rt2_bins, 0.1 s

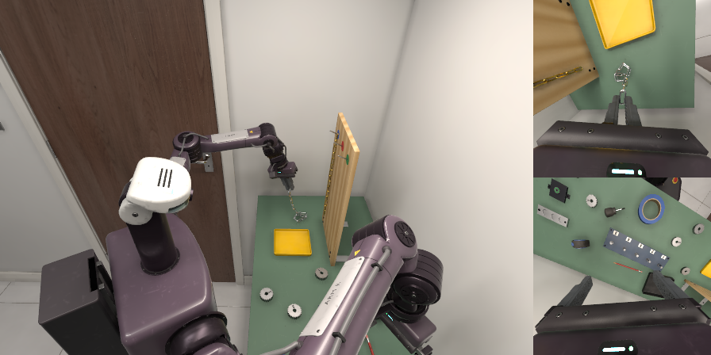R 399 -332 342, 0 0 -100, 0 100 0, 110. L 623 349 167, 32 -16 -94, -57 76 -32, 11. Base. Camera 62 -454 948, 39 70 -60, 87 -49 0

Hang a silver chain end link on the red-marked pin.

0 128 128 128 128 128 128 0 128 128 146 128 114 116 255 128 128 128
